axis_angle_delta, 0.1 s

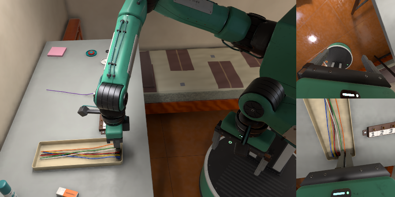R 612 -404 31, 1 -1 -100, -71 -71 0, 4. L 496 -66 150, 0 0 -100, 0 -100 0, 110. Camera 926 -6 702, -56 -47 -69, -65 76 1

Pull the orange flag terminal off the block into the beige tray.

right position: 0.0 0.0 0.0; gripper: 0.0
left position: 0.0 0.0 0.0; rotation: -0.82 -0.55 0.14 0.1
